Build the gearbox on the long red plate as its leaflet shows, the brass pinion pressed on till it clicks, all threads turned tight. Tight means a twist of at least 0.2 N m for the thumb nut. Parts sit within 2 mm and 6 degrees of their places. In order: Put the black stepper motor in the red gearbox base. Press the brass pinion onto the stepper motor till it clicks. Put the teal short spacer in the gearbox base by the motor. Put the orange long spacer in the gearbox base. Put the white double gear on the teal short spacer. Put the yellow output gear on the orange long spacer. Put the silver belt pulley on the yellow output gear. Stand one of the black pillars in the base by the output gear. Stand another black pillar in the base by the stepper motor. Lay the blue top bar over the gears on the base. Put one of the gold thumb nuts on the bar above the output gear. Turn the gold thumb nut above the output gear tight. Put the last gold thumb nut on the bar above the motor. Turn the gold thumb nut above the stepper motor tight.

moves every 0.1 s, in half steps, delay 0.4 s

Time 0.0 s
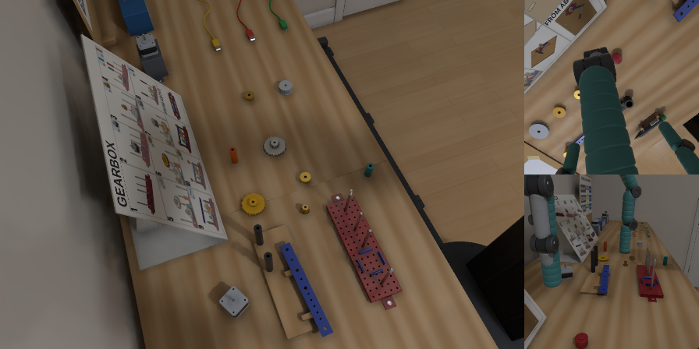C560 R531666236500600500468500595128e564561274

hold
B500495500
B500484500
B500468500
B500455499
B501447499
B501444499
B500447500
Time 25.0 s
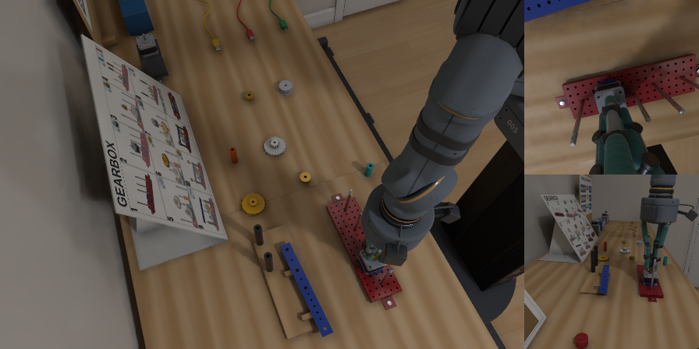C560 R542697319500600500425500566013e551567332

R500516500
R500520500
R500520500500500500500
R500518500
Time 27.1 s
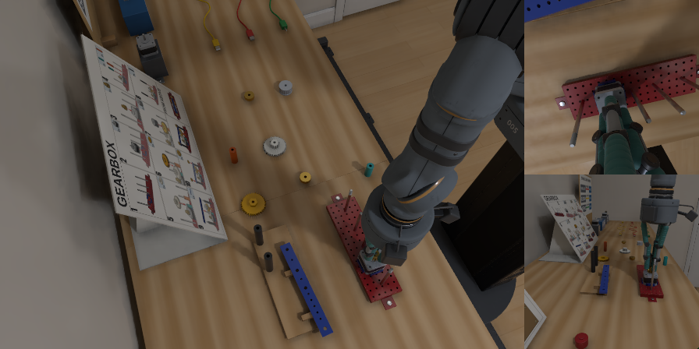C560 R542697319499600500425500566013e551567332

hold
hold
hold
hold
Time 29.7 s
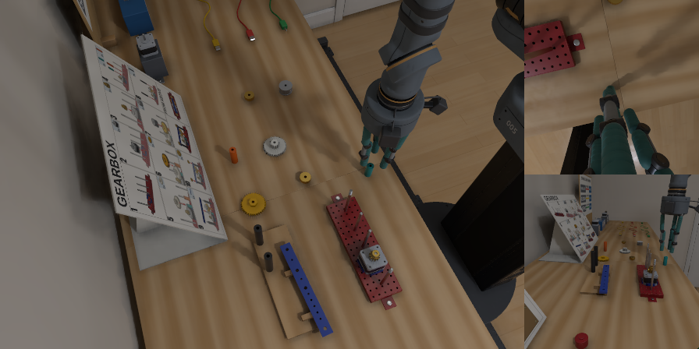C560 R548696372500600500424500566032e555564375

R498538502
R498540502
R498532500500500500500
R500518500
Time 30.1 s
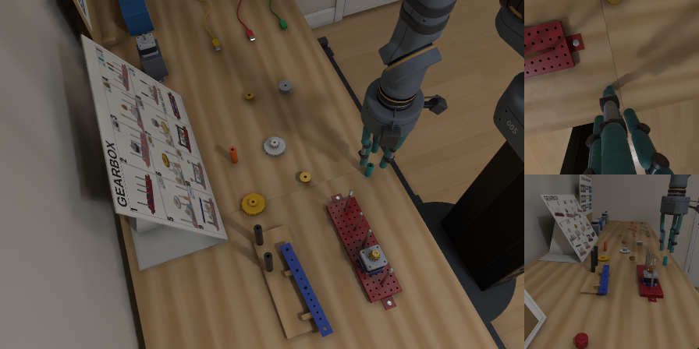C560 R547696372500600500425500566032e555566376

hold
R500500500
R500500500500500500468
hold
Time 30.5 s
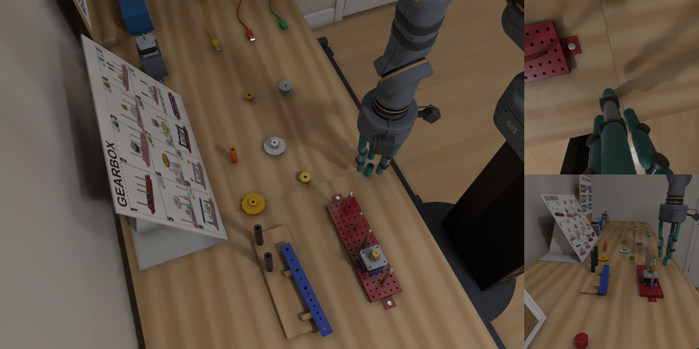C560 R547704372500600500425500566032e553572375

hold
hold
hold
hold
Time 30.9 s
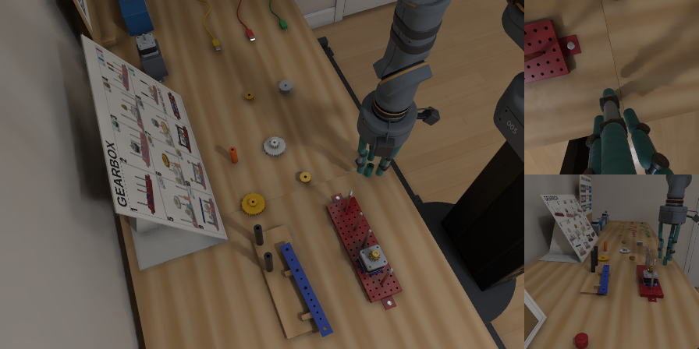C560 R547704372500600500424500566030e552572375

hold
hold
R500478500
R498456496
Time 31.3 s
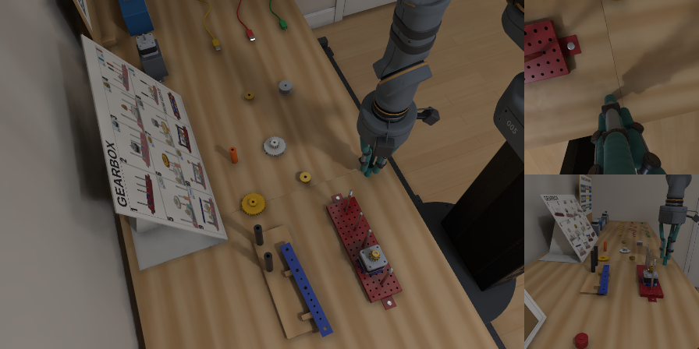C560 R547704372500600500425500566015e552572375

R496438474
R491432447e565452490
R486436425
R487442415
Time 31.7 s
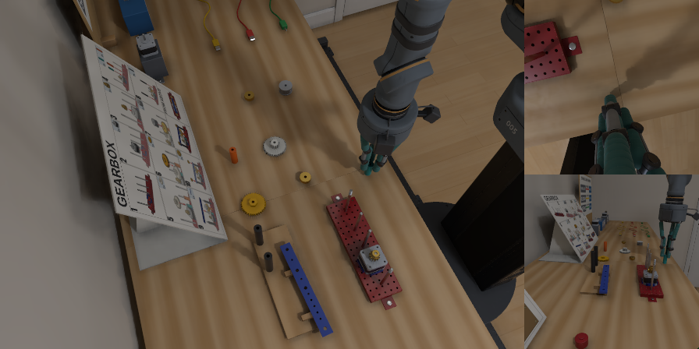C560 R547700372500600500425500566015e555568376

R482450407
R480454405
R484460403
R484468403
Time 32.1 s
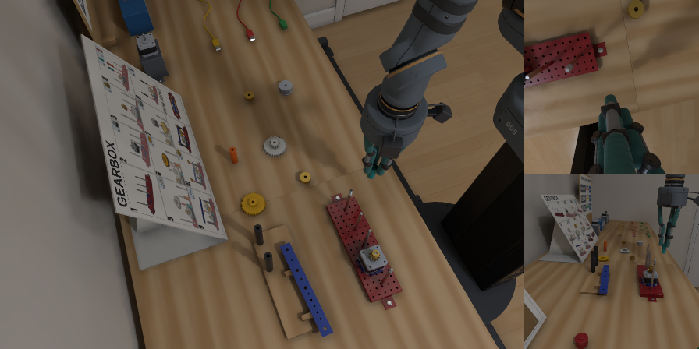C560 R545687360500600500425500566015e564561373

R485484417
R488496437
R494500466
hold
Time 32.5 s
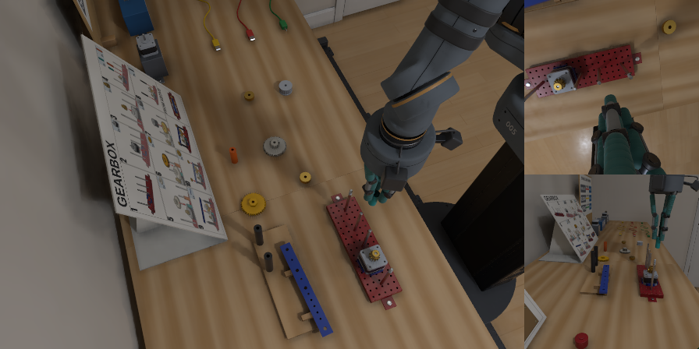C560 R541677339500600500425500566015e566556364

hold
hold
hold
hold
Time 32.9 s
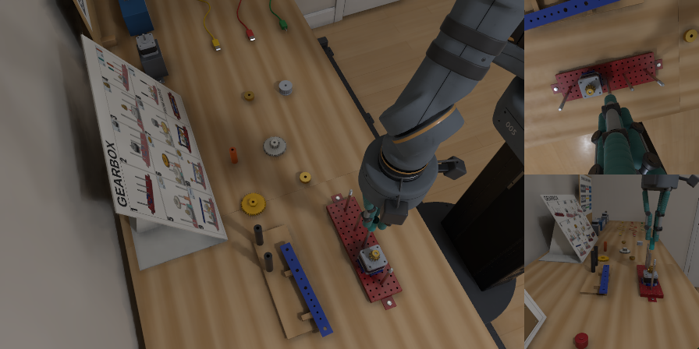C560 R539676328500600500425500566015e564558356

R498508498
R498516498
R500520500502502500500
R500526500
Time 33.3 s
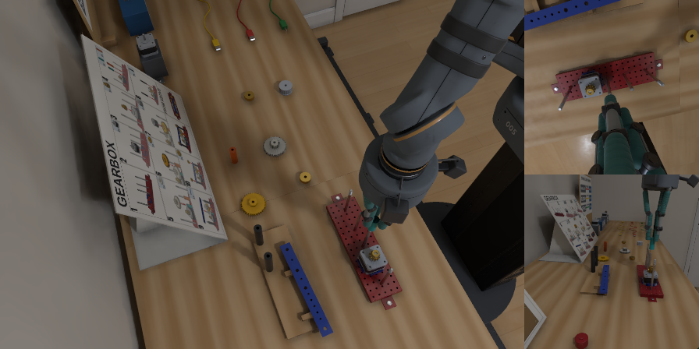C560 R539676328500600500424500566015e564558357

R500542500500500500500
R500562500
R500574500e478552473
R500576500
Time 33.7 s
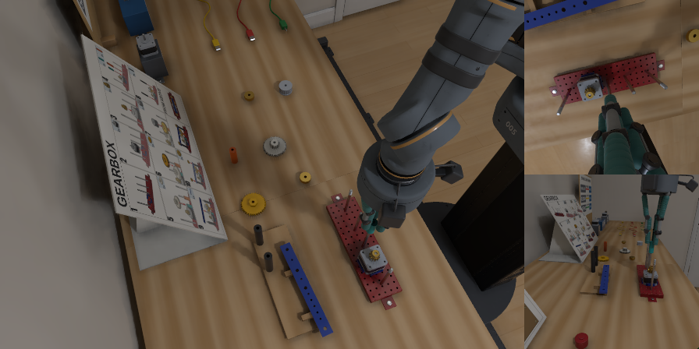C560 R539679328500600501425500566015e563559355

R502558500
R500536500
R500516500
hold
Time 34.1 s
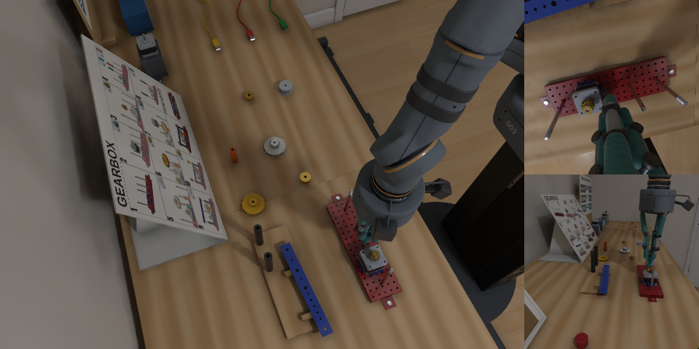C560 R539694328501600501425500566015e558567350

hold
R500500500500500500510
hold
hold
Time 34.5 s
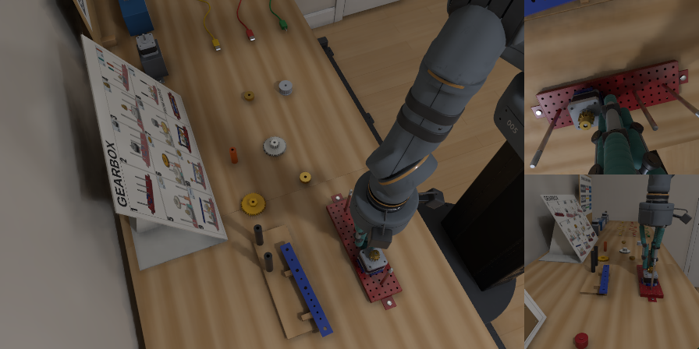C560 R539700328500600501425500566015e555574346

hold
hold
hold
hold
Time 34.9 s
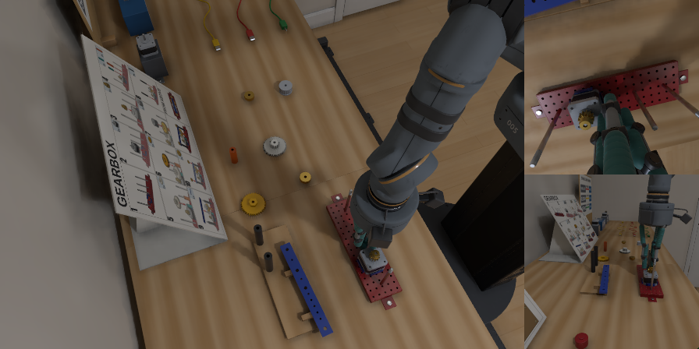C560 R539700328500600500425500566022e555574346

hold
R500482500
R500460500
R500438500
R496426502
R473430520
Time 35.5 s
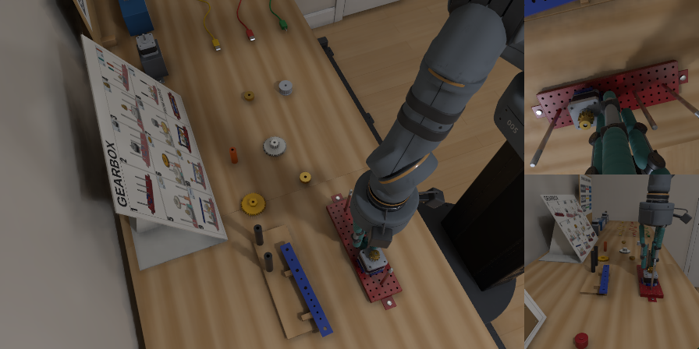C560 R539699328500600500425500566025e556572347

R445444543
R426468562
R418488569500500500503
R414504571
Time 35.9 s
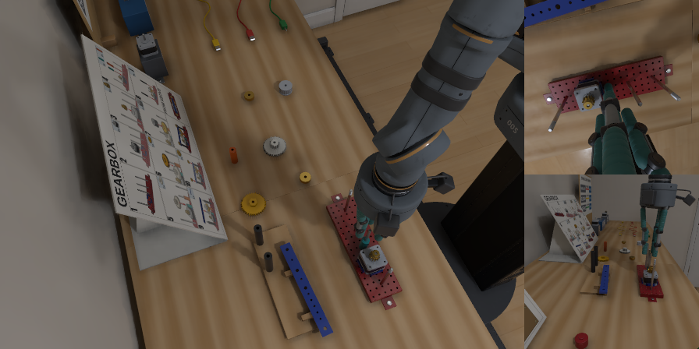C560 R538686328500600500425500566025e560565351

R414516571502500500500
R416522571e452538537
R416522569
R416522571
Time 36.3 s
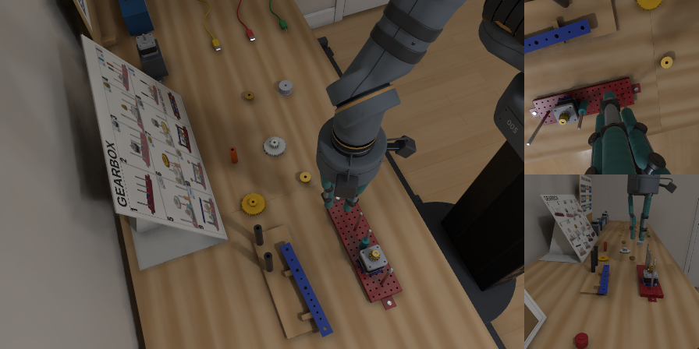C560 R522680342501600500425501566027e555561362

R416522569500500502503
R414524571
R414522571502500504504
R416522569
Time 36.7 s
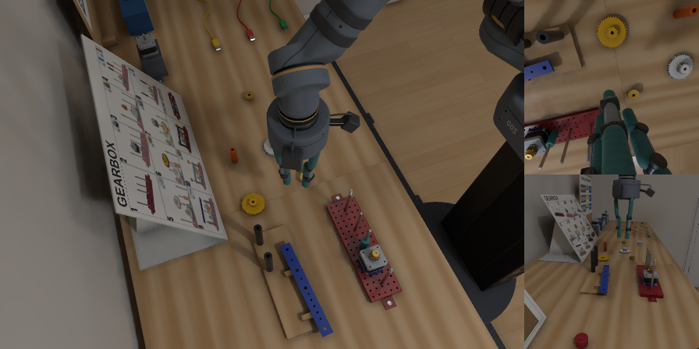C560 R501685359501600500425501566028e540571372

R420522567
R430520558
R445516543
R469508522
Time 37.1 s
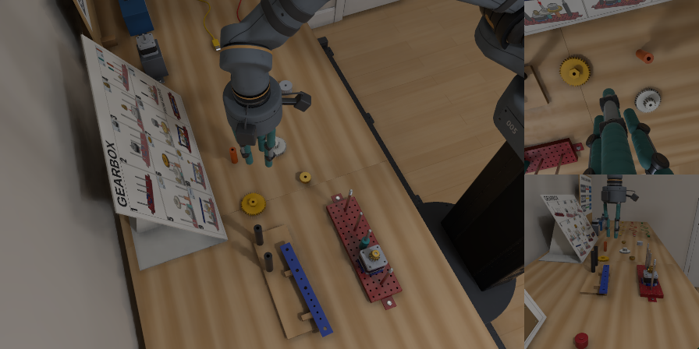C560 R485689372501600500425501566032e531578378

hold
R500498500500500502500
hold
hold
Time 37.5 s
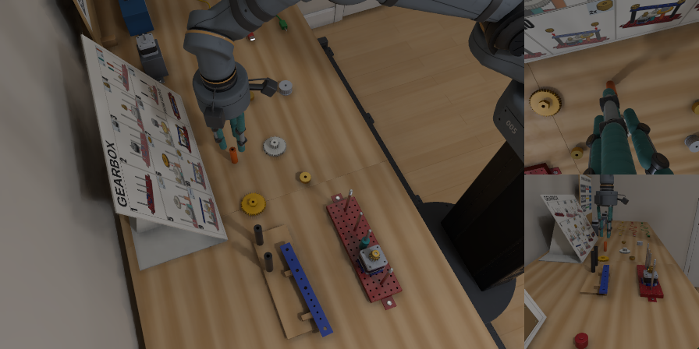C560 R471693383501600500425501566032e521590384

R496516496
R496532496
R498544496
R500548500
